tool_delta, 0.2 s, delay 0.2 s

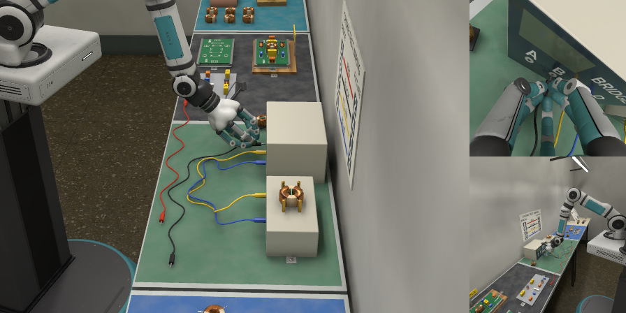R 35 980 1567, 71 70 -6, -29 22 -93, 13, tips 0 -14 147, 13 -5 147, 8 11 147, -10 12 147, -16 -3 148. Base. Camera 1037, -1 55 83, 100 1 0

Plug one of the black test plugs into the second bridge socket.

R504498502500501500496t500501500i500500500m500500500r502494498l507502497 B500500500
